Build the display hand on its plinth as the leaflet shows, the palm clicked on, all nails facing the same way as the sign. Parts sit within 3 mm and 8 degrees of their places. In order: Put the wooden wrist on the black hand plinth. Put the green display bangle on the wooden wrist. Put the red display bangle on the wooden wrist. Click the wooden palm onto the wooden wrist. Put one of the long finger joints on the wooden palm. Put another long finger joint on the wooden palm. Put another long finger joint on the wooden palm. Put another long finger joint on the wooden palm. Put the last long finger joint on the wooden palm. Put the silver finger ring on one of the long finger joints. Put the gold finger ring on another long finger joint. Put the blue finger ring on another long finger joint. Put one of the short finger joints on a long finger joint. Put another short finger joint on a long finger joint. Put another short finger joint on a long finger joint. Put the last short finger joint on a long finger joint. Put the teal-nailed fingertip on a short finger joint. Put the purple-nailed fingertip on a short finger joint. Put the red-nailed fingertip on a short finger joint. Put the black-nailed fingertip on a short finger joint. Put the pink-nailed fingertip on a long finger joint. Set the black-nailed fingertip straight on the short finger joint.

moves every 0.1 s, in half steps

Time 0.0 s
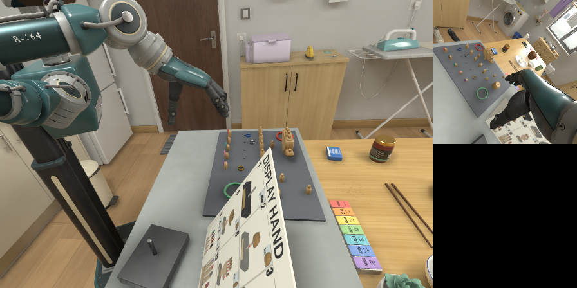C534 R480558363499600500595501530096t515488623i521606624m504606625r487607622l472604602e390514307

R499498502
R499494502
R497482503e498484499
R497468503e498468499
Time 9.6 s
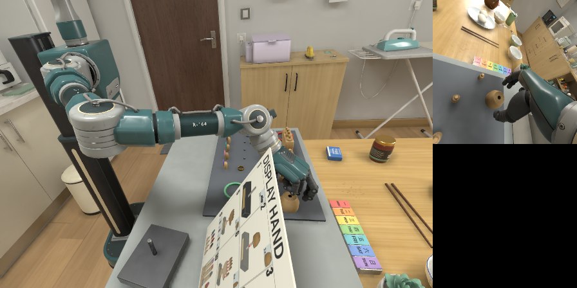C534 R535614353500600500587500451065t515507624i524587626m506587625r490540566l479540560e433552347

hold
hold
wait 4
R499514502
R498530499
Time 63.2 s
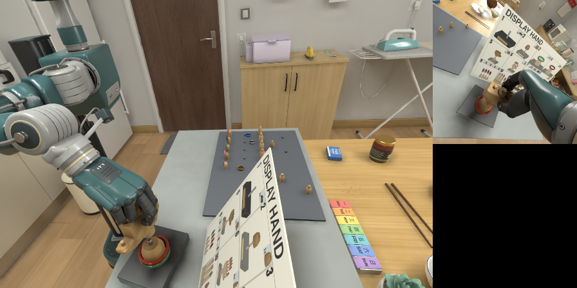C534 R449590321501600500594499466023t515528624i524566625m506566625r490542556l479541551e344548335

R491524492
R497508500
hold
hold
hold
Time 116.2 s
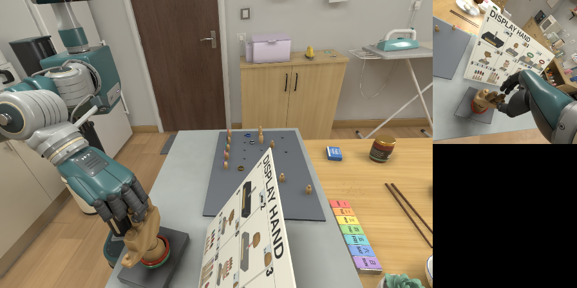C534 R448581319502600501589499454026t515526625i524568626m506567625r490540566l479539560e343545336

R527444539
R546470563
R557502581
R563520589
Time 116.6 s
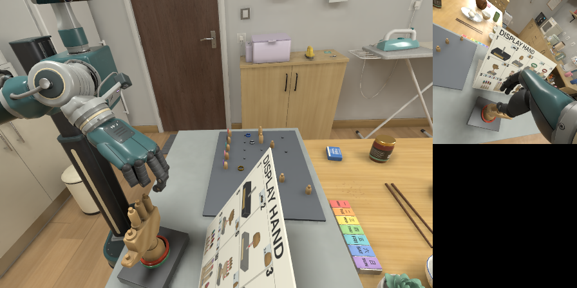C534 R458577333502600501589499454026t515526625i524568626m506567625r490540566l479539560e353544332

R563522589
R562520591
R562520591
R562522591
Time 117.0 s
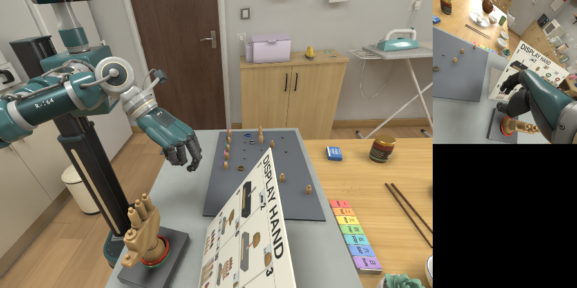C534 R472582352502600501589499454026t515526625i524568626m506567625r490540566l479539560e372546328

R562522591
R559522591
R559522591
R559520591e609520523
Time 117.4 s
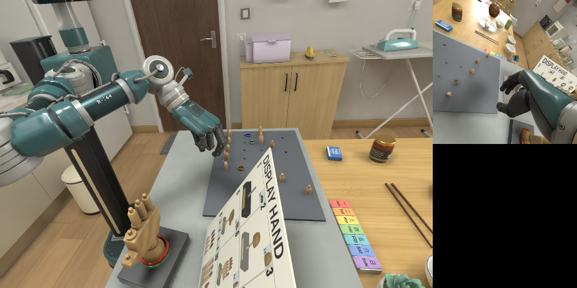C534 R485587371501600501589499454026t515526625i524568626m506567625r490540566l479539560e396551329

R560520589499500502500e609518531
R559520588
R557522589
R557522589
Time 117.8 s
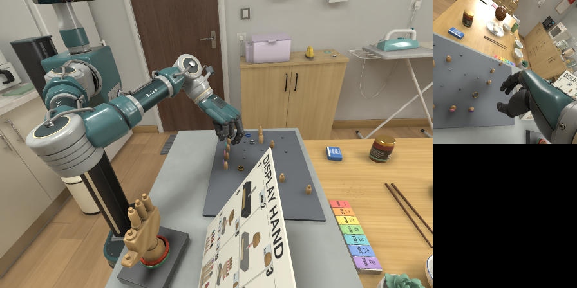C534 R499592390500600501589500454026t515526625i524568626m506567625r490540566l479539560e419556337

R557520589
R557520589498500499500
R557522589e579512571
R560522589e573506574
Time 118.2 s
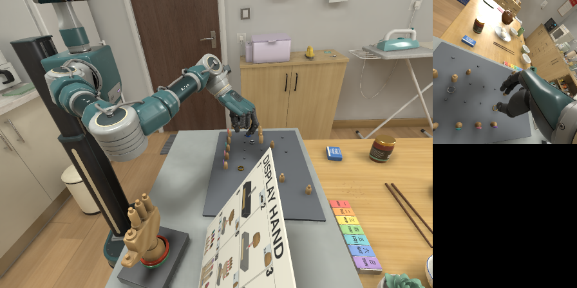C534 R512597409500600500589500454026t515526625i524568626m506567625r490540566l479539560e439559352

R559520588500500500500
R556524588
R557528587
R552540580
